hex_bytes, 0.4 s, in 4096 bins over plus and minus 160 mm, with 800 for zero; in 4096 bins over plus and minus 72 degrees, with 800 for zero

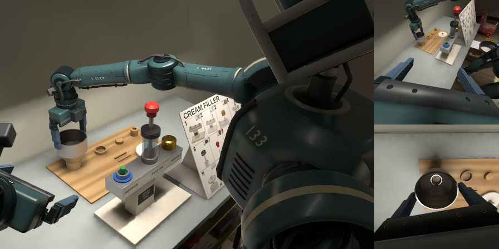R -321 627 891, 0 100 1, 44 -1 90, 104. L -206 386 402, 8 56 82, 94 24 -25, 110. Base. Camera 761, 5 52 85, 100 -10 0

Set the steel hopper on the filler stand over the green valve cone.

8007FE86E8047FE8001D5800800800800800800000800800800
